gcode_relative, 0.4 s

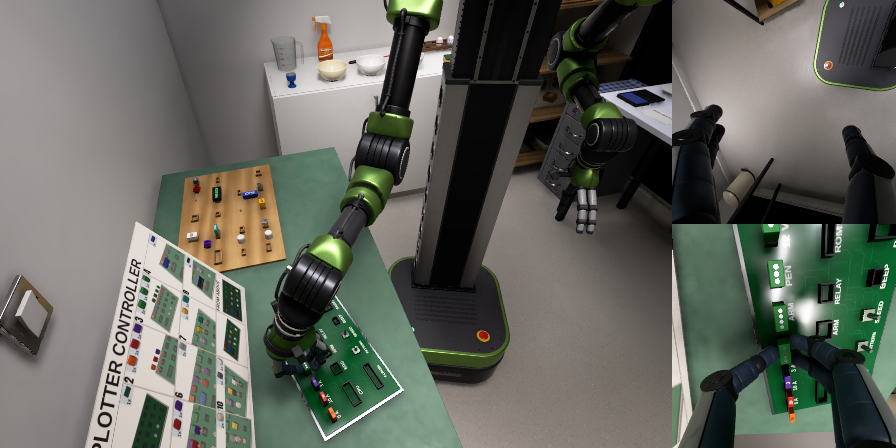R 635 -404 884, -8 11 -99, -60 79 13, 11, tips 0 -13 143, 12 14 146, -12 14 146. L 164 221 893, 37 0 -93, -93 0 -37, 126, tips 0 75 145, 12 -74 147, -12 -74 147. Base. Camera 970 -267 1594, -71 -12 -69, -13 99 -4

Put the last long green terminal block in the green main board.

T1 G91 G1 X-1.1 Y-0.9 Z14.2 A0.0 B0.1 C-1.3 S11.2
T1 M100 (thumb) 0.0 -2.0 -0.3
T1 M100 (index) 0.0 3.0 0.0
T1 M100 (middle) 0.0 2.4 0.0
